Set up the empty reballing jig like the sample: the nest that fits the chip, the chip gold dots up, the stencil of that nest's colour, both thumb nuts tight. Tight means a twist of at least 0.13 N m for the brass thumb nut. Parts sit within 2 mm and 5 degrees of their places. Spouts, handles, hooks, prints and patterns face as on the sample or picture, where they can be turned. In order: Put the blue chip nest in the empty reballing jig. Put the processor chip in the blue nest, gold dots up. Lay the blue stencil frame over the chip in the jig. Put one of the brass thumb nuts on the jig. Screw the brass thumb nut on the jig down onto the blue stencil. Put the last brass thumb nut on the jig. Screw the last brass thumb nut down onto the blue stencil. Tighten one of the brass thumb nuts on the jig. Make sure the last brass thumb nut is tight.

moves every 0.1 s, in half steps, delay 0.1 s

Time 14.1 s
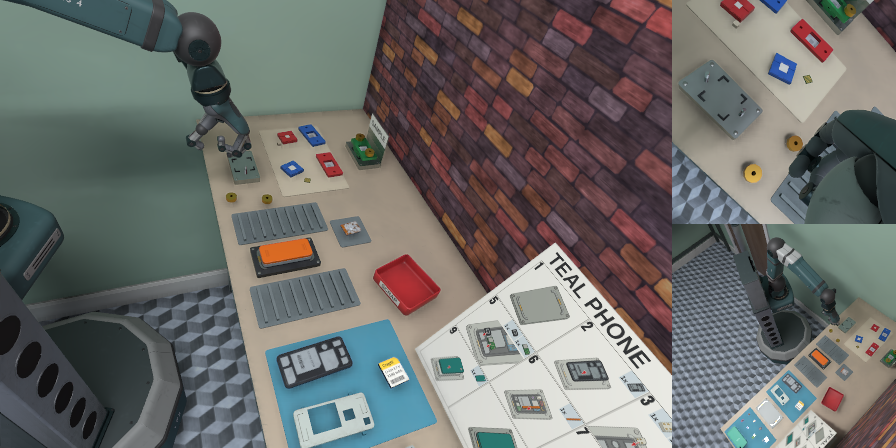C545 R456628420460590484584543534030t516516607i516578608m506544574e376541383

R501498498 B500500510
B502500503
R500500500 B512500500
B527500500
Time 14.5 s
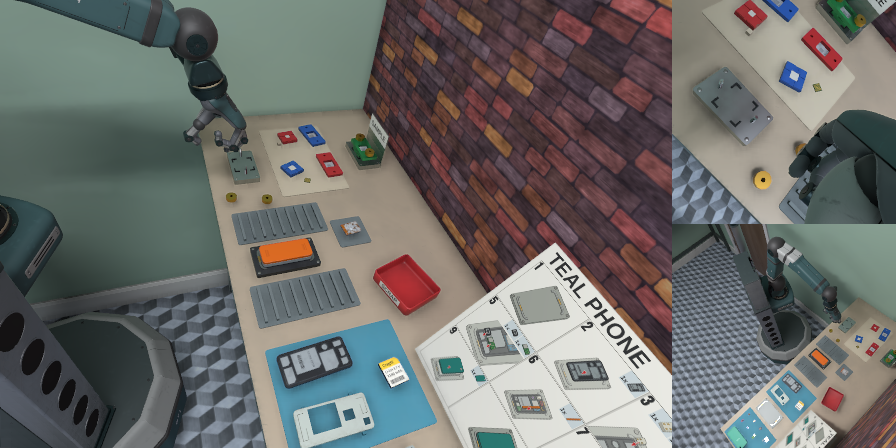C545 R455627422460590483583543536030t516516607i516578608m506544574e376541385

B542500500
B550500500
B551500499
B543500499
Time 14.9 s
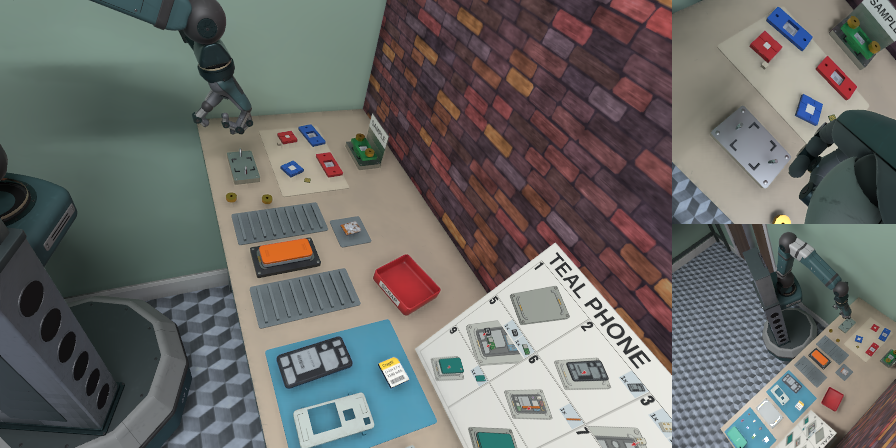C545 R456628443460590483583543536030t516516607i516578608m506544574e376541405

B530500500
hold
hold
hold
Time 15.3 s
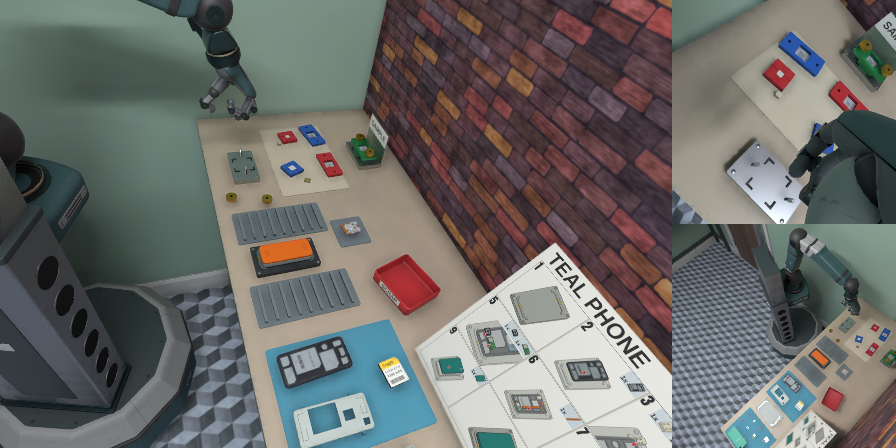C545 R456628450460590483583543536030t516516607i516578608m506544574e377541412

hold
hold
hold
hold
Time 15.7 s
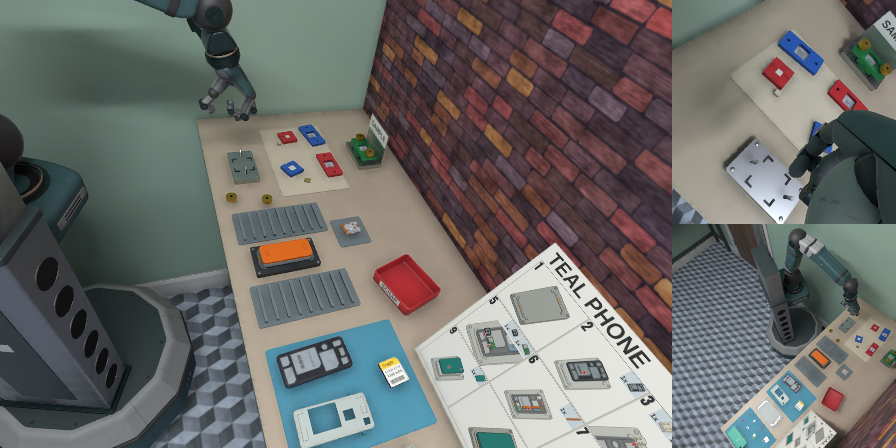C545 R456628450460590483583543536030t516516607i516578608m506544574e377541412

hold
R511506501500496496500
R522512500502494492500
R533518501502490487500
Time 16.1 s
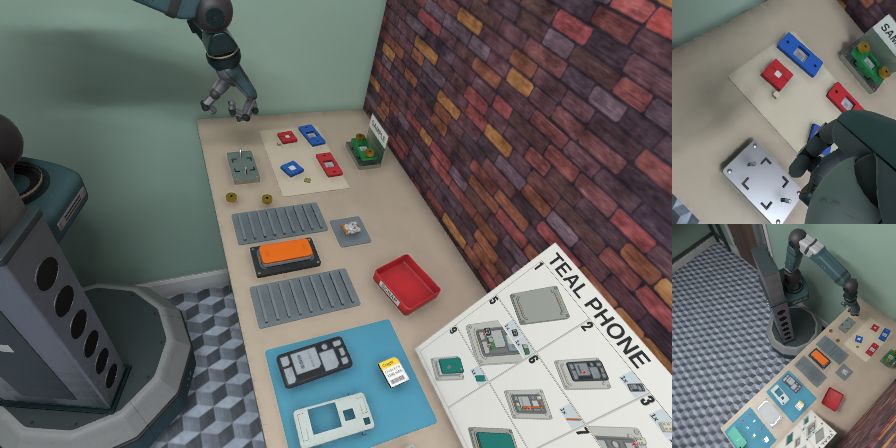C545 R458629450463591483583541538030t516516607i516578608m506544574e378541413

R542522501502486483500
R548526502501484480500
R553528502502484479500
R554528500501486476500
